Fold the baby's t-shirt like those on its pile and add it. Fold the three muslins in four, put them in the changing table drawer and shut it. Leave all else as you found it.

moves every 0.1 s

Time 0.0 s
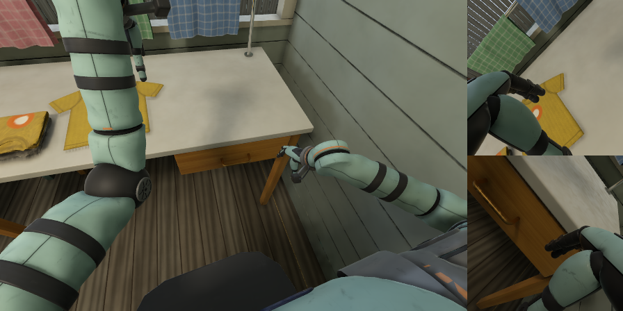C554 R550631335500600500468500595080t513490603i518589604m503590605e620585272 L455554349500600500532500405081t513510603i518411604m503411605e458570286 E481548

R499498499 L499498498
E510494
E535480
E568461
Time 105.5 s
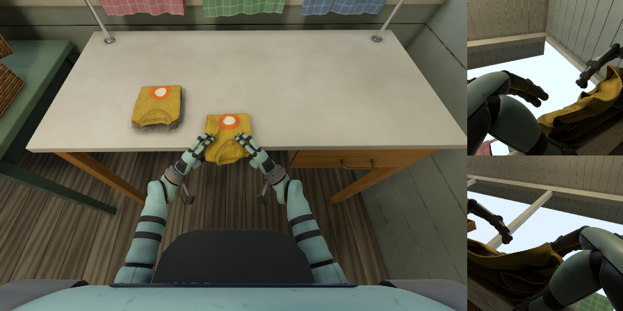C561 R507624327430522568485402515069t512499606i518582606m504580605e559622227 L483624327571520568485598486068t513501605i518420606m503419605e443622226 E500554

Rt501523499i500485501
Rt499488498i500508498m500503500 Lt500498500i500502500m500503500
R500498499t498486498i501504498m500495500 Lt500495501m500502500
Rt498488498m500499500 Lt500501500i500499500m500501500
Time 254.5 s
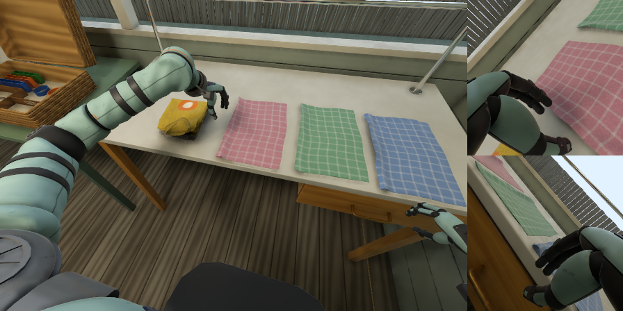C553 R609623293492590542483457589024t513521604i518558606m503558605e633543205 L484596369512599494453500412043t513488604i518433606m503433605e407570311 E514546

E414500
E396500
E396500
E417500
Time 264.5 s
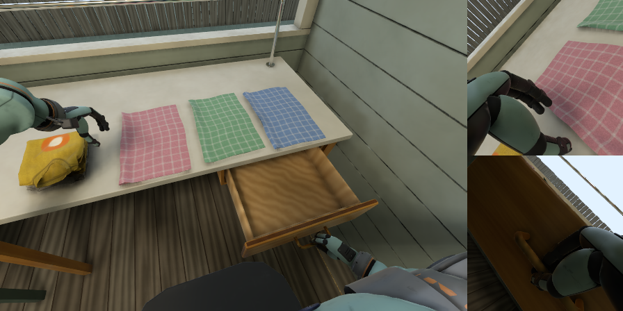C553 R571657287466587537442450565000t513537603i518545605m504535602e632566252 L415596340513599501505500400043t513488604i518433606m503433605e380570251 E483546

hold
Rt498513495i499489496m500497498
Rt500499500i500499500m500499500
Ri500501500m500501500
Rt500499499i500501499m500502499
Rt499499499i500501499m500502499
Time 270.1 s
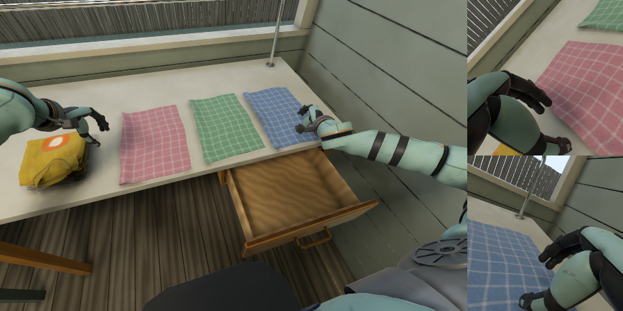C552 R564612379473583549531459586043t512512605i518567605m504567605e618568290 L415596340513599501505500400043t513488604i518433606m503433605e380570251 E483546

R407511522481496515500e439547544
R400503518486487501500e428533546
R395494510490481492500e421518544
R393487498492477489500e418506538
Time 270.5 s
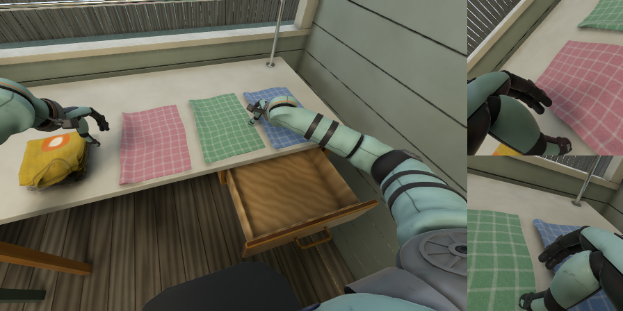C553 R517617388458589519522489597043t512512605i518567605m504567605e589583309 L415596340513599501505500400043t513488604i518433606m503433605e380570250 E483546

R395481486494475488500e419496530
R403478476496474488500e424488522
R415477470497474489500e432484514
R430478469499477490500e442484507
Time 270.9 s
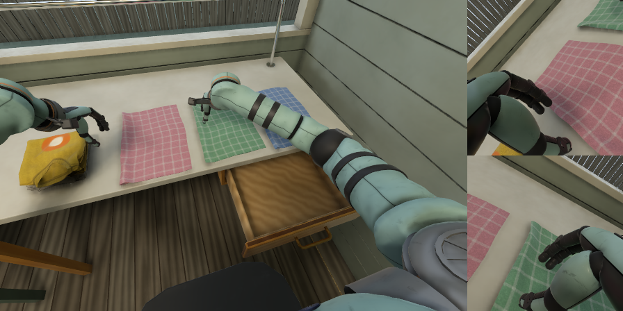C552 R476610379472596498483497599043t512512605i518567605m504567605e557579319 L416596340514599501505500400043t513488604i518433606m503433605e381570250 E483546

R445480471500481491500e452485503
R460484476500485493500e464487500
R475489483500490496500
R489494490500495498500
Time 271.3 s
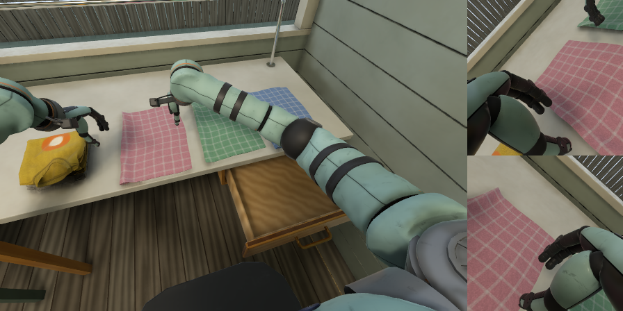C552 R457603368484598493461500592043t512512605i518567605m504567605e541574320 L416596340514599501505500400043t513488604i518433606m503433605e381570250 E483546

R498497496
hold
hold
hold
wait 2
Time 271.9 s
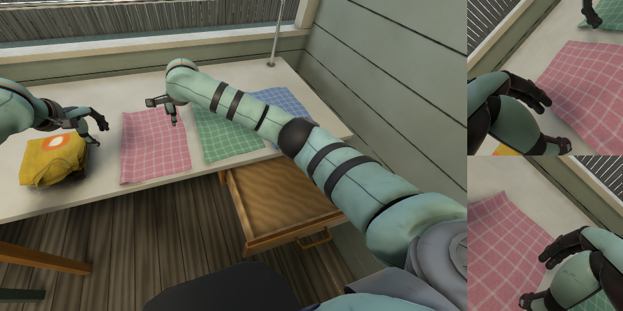C553 R456603368484599493460500591043t512512605i518567605m504567605e540573320 L416596340514599501505500400043t513488604i518433606m503433605e380570250 E483546

R503498499
hold
hold
hold
E505499
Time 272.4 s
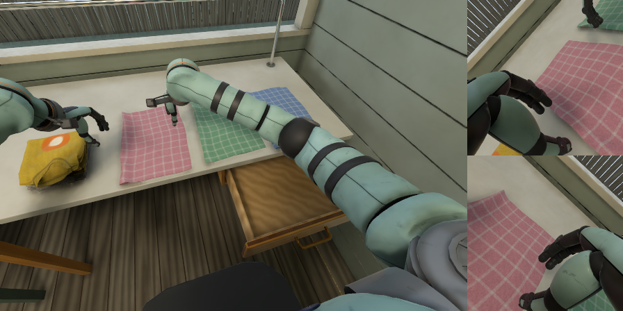C553 R456603368484598493460500591043t512512605i518567605m504567605e541573320 L416596340514599501505500400043t513488604i518433606m503433605e380570250 E483546

E524496
E549492
E566489
E561490
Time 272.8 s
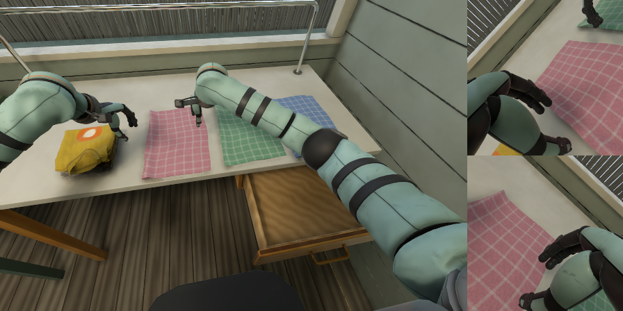C551 R479603373483599495475500597043t512512605i518567605m504567605e554574312 L434596352514599499489500401043t513488604i518433606m503433605e385570269 E492544

hold
hold
hold
hold
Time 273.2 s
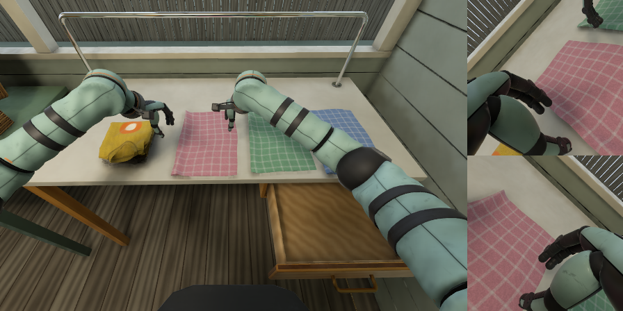C550 R498604374483599498488500599043t512512605i518567605m504567605e565574304 L451596359513599497476500403043t513488604i518433606m503433605e391570284 E500543

hold
hold
hold
R501499501 L503501505500499500500
R501500502 L505505512500497499500
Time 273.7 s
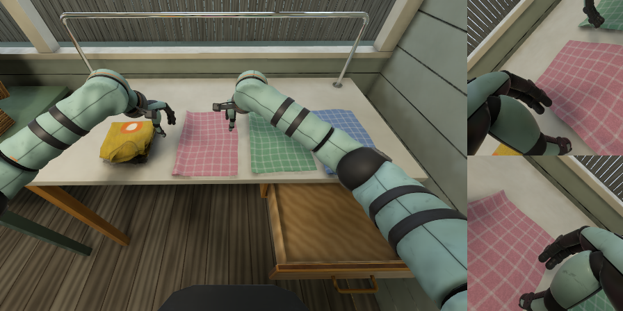C550 R498604375483599498488500599043t512512605i518567605m504567605e565574304 L452597361514599497477500403043t513488604i518433606m503433605e392571285 E500543

R500502504501499500500 L507510518500496499500
R499505505 L509513522500495499500
R499509505 L509516523500495499500
R499511505 L509519521500495499500
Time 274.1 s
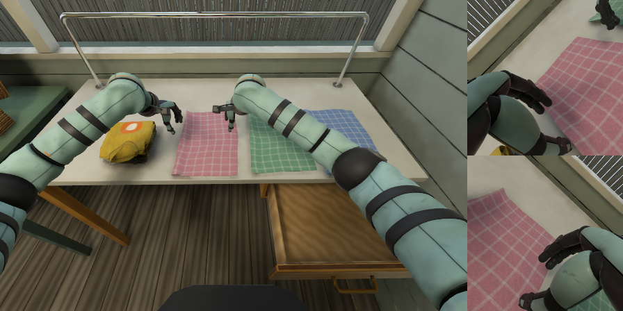C550 R497608377483599498487500599043t512512605i518567605m504567605e562574304 L455604371516599497484499401043t513488604i518433606m503433605e400574290 E500543

R498514505 L508521518501496499500
R498516504 L507522515501497499500
R498517503 L506524510
R498519503 L506525507501499500500
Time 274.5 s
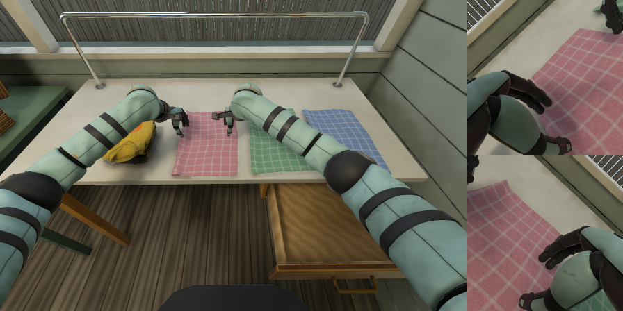C550 R496615379483599498487500599043t512512605i518567605m504567605e559576303 L457614377517598497487499401043t513488604i518433606m503433605e407578292 E500543

R498522502 L504525504
R499524501 L503524501
R499520500 L502519500
R500513499 L501513499
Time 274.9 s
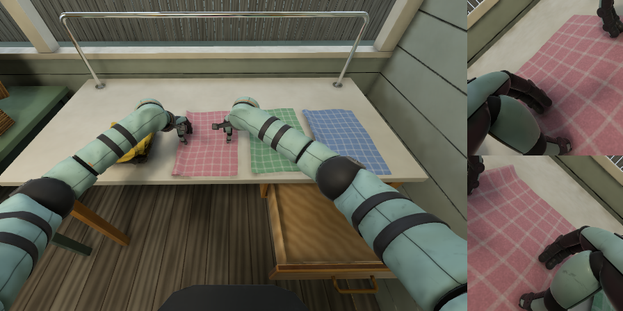C550 R495625381483599498487500599043t512512605i518567605m504567605e555578302 L458625379517598498488500401043t513488604i518433606m503433605e411583292 E500543

R501506498 L501506498
hold
Rt501499500
Rm499499501
Rt500501500i500498500m499498501 Lt500498500i500502500m500502501
Rt500505500i500497500m499499501 Lt500495500i500503500m500501501
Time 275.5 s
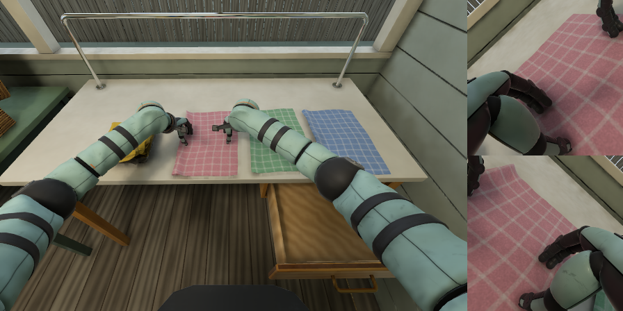C550 R495626381483599499487499599043t513512604i518567605m504568605e554579302 L459626379517599499488501401043t513488604i518433606m503432605e411584293 E500543

Rt501513498i500493499m500497500 L501502499t501488499i499508499m500503500
Rt502520496i500488498m500494499 Lt501482497i499511498m500506499
Rt501518496i500489498m500492499 Lt501483496i499511498m500507499
Ri500492499m500492500 Lt500490498m500507500
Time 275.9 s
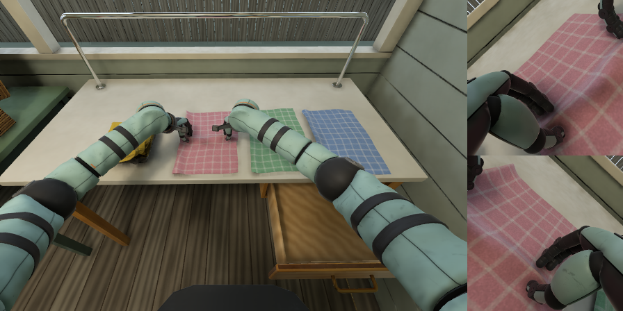C550 R495626381483599499487499599022t514526602i518557604m504565604e554579302 L459626379517599499488501401023t514475603i517443604m503436604e411584292 E500543

Rt500503500 Lt500498500i500502500
Rt500498501i500500501 Lt499503502
Rt499496502m500498501 Li501499501m500502501
Rt499496502 Lt500503501
R501501498t500498501m500498501 Lt500501500i500501500m500502501
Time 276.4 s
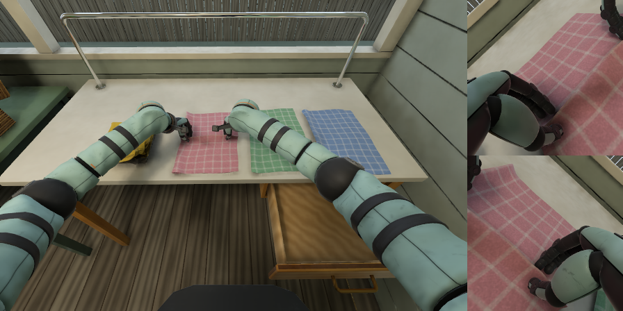C550 R495626381483599499487499599014t513529603i518553604m504558603e554579302 L459626379517599499488501401016t513472603i518446604m504441604e411584292 E500543

Rt500504499i500497499m500497501 Lt500496499i500504500m500504501
Rt500506498i500495499m500497501 Lt500494498i500505499
Rt501512496i499492498m500495500 Lt501488496i500508498m500506500
Rt501511496i499493498m500495500 Lt501487495i499508497m500506499
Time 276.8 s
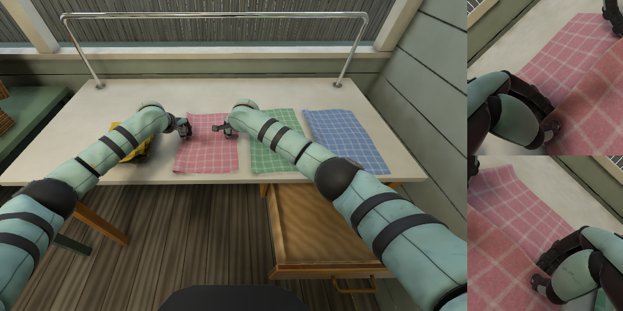C550 R495626381483599499487499599002t514536601i517548603m504554603e554579302 L459626379517599499488501401003t514465601i518452603m504446603e411584292 E500543

Ri500494498 Li499507498m500505499
Rt501508497i500494498m500497500 Lt501491497m500504500
Rm499497500 Li500507498
Rt501509497i499493498m499496500 Lt501490497m500504500
Lt501490496i500509497m500505499
Rt501510496i500492497 Lt501489496
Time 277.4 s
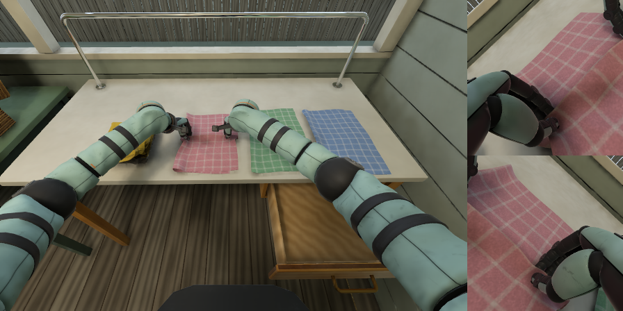C550 R495626381483599499487499599000t514536601i517548604m503551603e554579302 L459626379517599499488501401000t514464602i517452604m504450603e411584292 E500543

Ri500491497m500497500 Li500510496
Lm500503499
Rt501511496m500497500 Lt501489495i500511496m500503500
Ri500491497m500496500
hold
Rt501512495i499490496 Lt501488495m500503499
Ri499489496
Rm501496499 Li498511496
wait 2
Lm500504500
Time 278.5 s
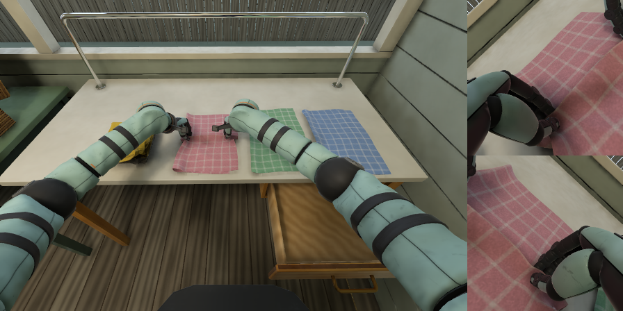C550 R495626381483599499487499599000t514536602i518548605m504548603e554579302 L459626379517599498488501401000t514464602i517452605m504452603e411584292 E500543

hold
Rt501513495
Lt501487494i500512495
hold
Rt501513494i499488495m500497500
hold
R501499499 L499499499
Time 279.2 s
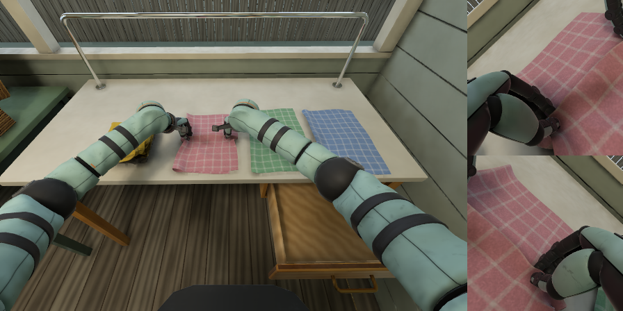C550 R495626381483599498487499599000t514537602i517548605m504547603e554579302 L459626379517599499488501401000t514464602i518452605m504453604e411584292 E500543

R501495499 L499495499
R501490499t501514494 L500490499t501486494m500504498
R501484499 L501484499
R501480498500500501500i500487495m500497499 L501480498
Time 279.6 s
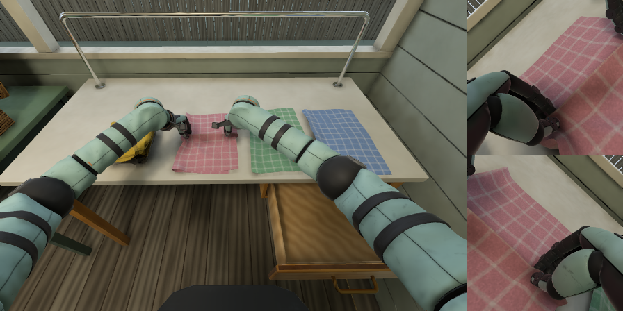C550 R495624381483599498487500599000t514537602i517548605m504546604e556578302 L459624379517599498488500401000t514464602i518452605m504453604e410582292 E500543

R501478497 L501479498
R501479498 L501479498m500502499
R501482499 L500481499
R501484498 L500484499
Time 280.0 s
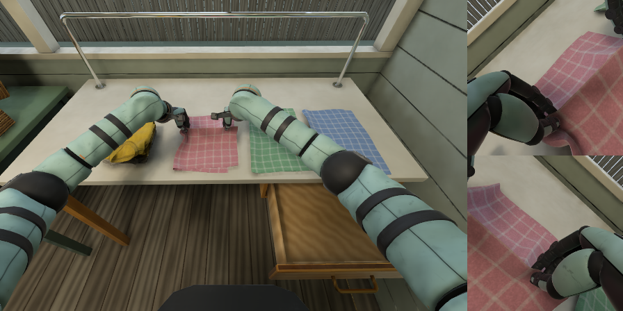C550 R495615381482598498487499599000t514537603i519547605m504546604e557576303 L459615379517599498488500401000t514464602i519452605m504455603e409579293 E500543

R501487498 L501487499
R501492498 L501491499
R501496499
hold
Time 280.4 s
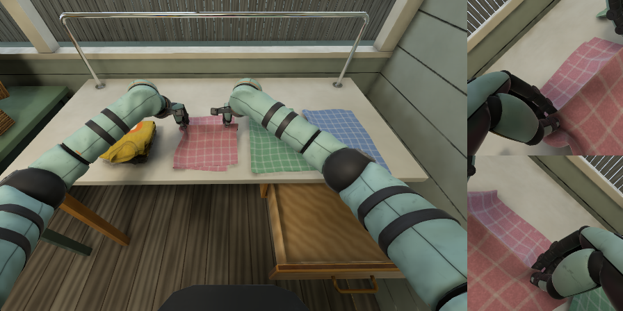C550 R495611380482598498487500599000t514537603i519547605m504546604e557574303 L459611379517599498488500401000t514464602i519452605m503455603e408577294 E500543

hold
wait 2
R501498498
L502498498
hold
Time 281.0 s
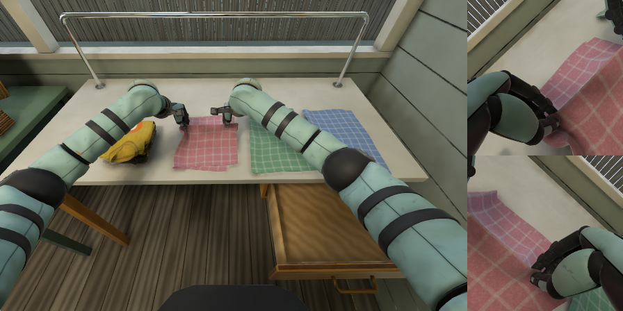C550 R495611380482598498487500599000t514537603i519547605m504546604e557574303 L459611379517599498488500401000t514464602i519452605m503455603e409577294 E500543

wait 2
R501499498
R500501498
R500504498
R500505498
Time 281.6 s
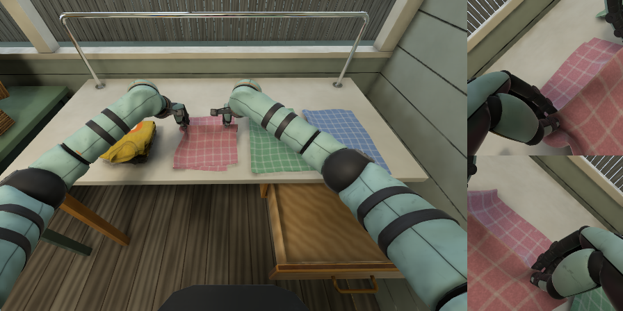C550 R495612380482598498487500599000t514537603i519547605m504546604e557575303 L459611379517599498488500401000t514463602i519452605m503455603e409577294 E500543

R500505498
R500505498
R500505499
hold
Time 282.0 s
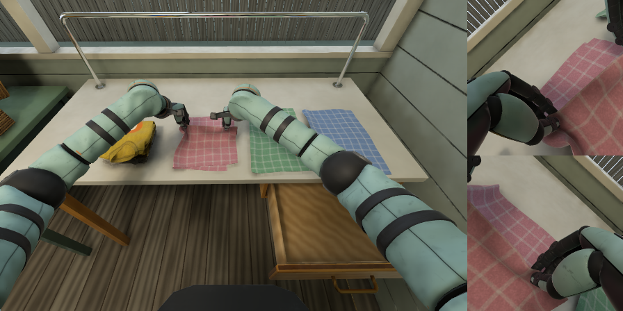C550 R495616380482598498487500599000t514537603i519547605m504546604e556576303 L459611379517599498488500401000t514463602i519452605m503455603e409577294 E500543

hold
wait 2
R501499498t500512495i498490496
Rt500510496i498491497m499498499
Rt500508497i498492497m499499500
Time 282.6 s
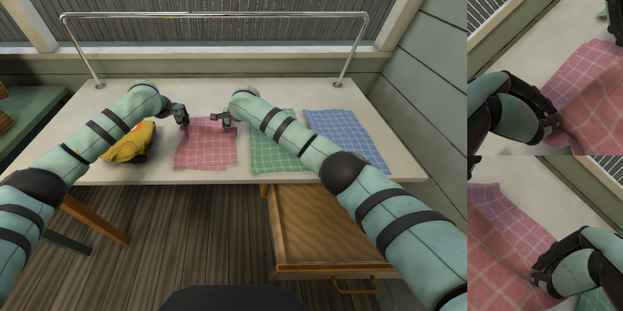C550 R495616380482598498487500599000t514537603i518548605m504546604e556576303 L459611379517599498488500401000t514463602i519452605m503455603e409577294 E500543

Rt500502499i499496498m500501500
Rt500495501i500501500m500503501
Rt500492501i500503500m500504501
Rt500492502m500503501
hold
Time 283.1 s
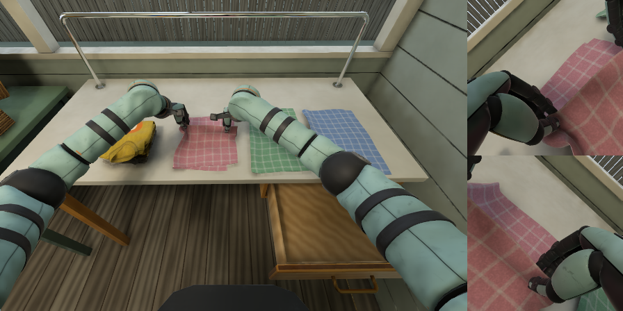C550 R495616380482598498487500599007t513530604i518550605m503550605e556576303 L459611379517599498488500401000t514463602i519452605m503455603e409577294 E500543

Rt500495500i500504500m500504500
Rt500496500
Rm500503500
Rt500499500
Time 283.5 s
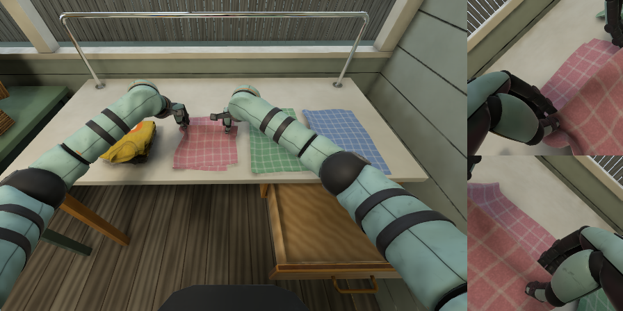C550 R495616380482598498487500599015t513525604i518553605m503553605e556576303 L459611379517599498488500401000t514463602i519452605m503455603e409577294 E500543

Rt500496500i500504500m500504500
hold
hold
hold
Rt500496500i500504500m500504500
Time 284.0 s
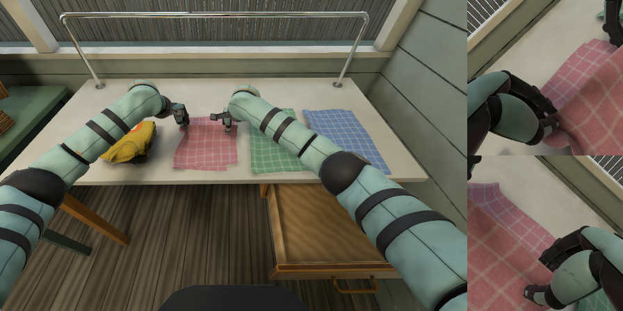C550 R495616380482598498487500599023t513522604i518557605m503557605e556576303 L459611379517599498488500401000t514463602i519452605m503455603e409577294 E500543

R499498498
R497499498t500495500i500505500m500505500
R495499498t500494500i500505500m500505500
R493500498i500504500m500504500
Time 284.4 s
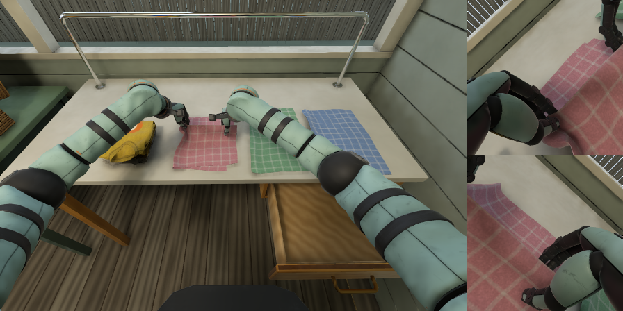C550 R494616380482598498487500599032t513517604i518562605m503562605e555576303 L459611379517599498488500401000t514463602i519452605m503455603e409577294 E500543

R493501498t500494500i500505500m500505500
R495502499
R497505499t500496500i500504500m500504500
R498507498t500497500m500503500
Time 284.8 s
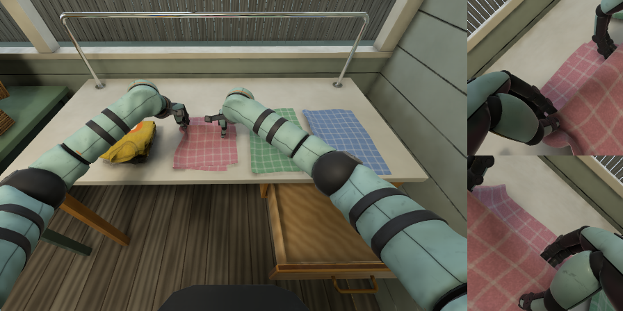C550 R491618380482598498487500599044t512511604i518568605m503568605e552576302 L459611379517599498488500401000t514463602i519452605m503455603e409577294 E500543

R499507498
R500504498
hold
hold
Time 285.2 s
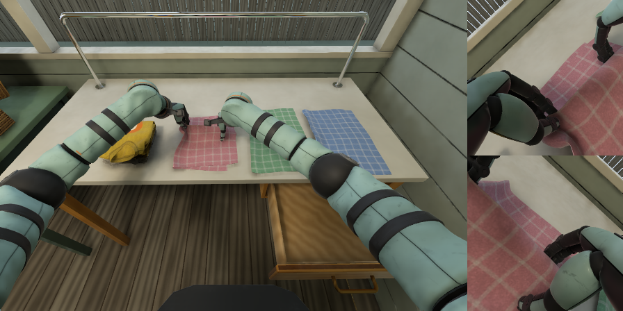C550 R490621380482598498487500599048t512509604i518569605m503570605e551577302 L459611379517599498488500401000t514463602i519452605m503455603e409577294 E500543

hold
R502491499
R503483499e503491504
R504480498
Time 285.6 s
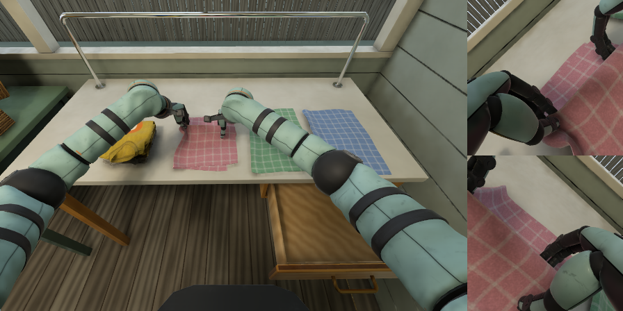C550 R491617380483598498487499599048t512509604i518569605m503570605e552575303 L459611379517599498488500401000t514463602i519452605m503455603e409577294 E500543

R506481497
R509488489502500500500
R511496479505500500500
R513500471507500501500
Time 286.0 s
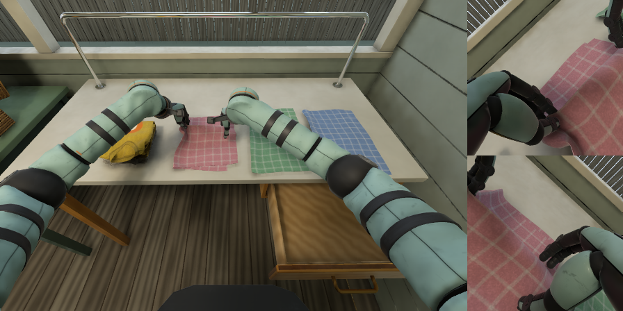C550 R494613375482598504487494599048t512509604i518569605m503570605e560578302 L459611379517598498488500401000t514463602i519452605m503455603e409577294 E500543

R514501467507500501500
R513507469506500501500
R510514474506500501500
R507520481505500501500
